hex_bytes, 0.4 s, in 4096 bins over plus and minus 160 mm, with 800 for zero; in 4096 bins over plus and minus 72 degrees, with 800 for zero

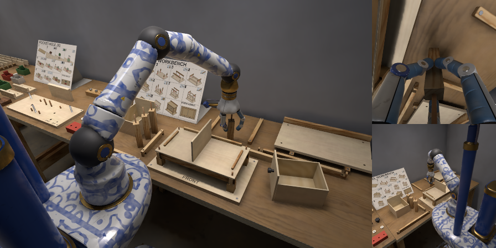R 149 604 845, 0 100 0, 56 0 83, 28, tips 0 -10 146, 9 5 147, -40 23 146. Base. Camera 697, -3 56 83, 100 5 0

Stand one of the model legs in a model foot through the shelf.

800800800800800800D3F80080080080080080083A7E5811800800800
